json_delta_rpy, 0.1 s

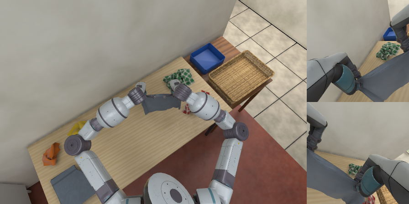R 801 -108 331, 0 0 -100, 100 0 0, 1, tips 21 40 153, 30 61 154, 8 63 154. L 803 105 333, 1 0 -100, -100 0 -1, 2, tips 23 -40 153, 30 -62 155, 5 -62 154. Base. Camera 183 36 1500, 43 0 -90, -8 -100 -4

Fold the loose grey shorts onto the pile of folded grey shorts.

{"right": {"grip": 0.00}, "left": {"grip": 0.00}, "base": {"forward": -2.0, "left": 2.0, "turn_left": 0.2}}
